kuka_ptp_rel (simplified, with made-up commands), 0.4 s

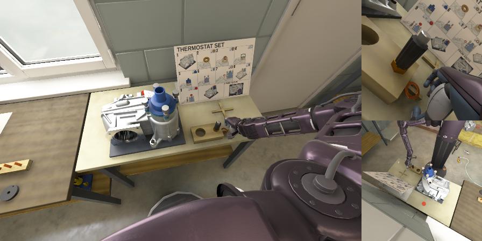R joints 66 78 -123 106 -5 -33 108, 373 -373 714, 1 0 -100, 99 -16 1, 27, tips 13 12 91, 13 67 91, 5 37 62, -8 34 55, -18 32 50. Torso joints 641. Base. Head -20 57. Camera 116 -27 1350, 52 -19 -83, -34 -94 0

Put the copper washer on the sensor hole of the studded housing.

PTP_REL {A1 -0.62, A2 -1.33, A3 0.92, A4 1.99, A5 1.15, A6 -3.17, A7 -0.59}
GRIP(26.9)
